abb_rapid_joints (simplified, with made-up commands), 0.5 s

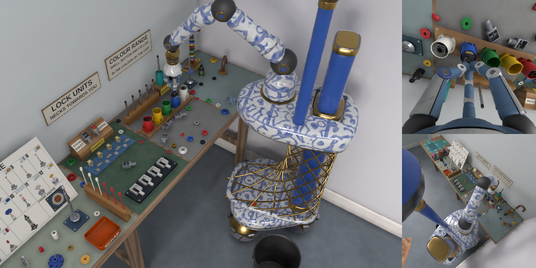R joints -12 44 -12 95 13 41 -68, 560 27 131, 1 0 -100, 49 87 1, 0, tips 0 -7 148, 7 4 148, -8 4 148. Torso joints 585. Base. Camera -87 1408 1376, 24 -65 -72, -94 -34 0
MoveAbsJ [-12.0,44.5,-12.5,95.3,13.4,41.3,-67.8], v10, fine, tool0;
g_MoveTo 0.0;
Set_thumb [0.0,-6.8,147.9];
Set_index [6.7,4.5,148.3];
Set_middle [-7.7,4.4,147.6];
Set_torso [585.1];
Set_base [0.0,0.0,0.0];

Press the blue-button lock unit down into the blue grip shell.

MoveAbsJ [-11.6,45.8,-12.1,95.2,13.6,40.1,-68.1], v20, fine, tool0;
Set_thumb [0.0,-0.8,144.9];
Set_index [-1.0,0.2,144.0];
Set_middle [-2.3,1.2,144.4];
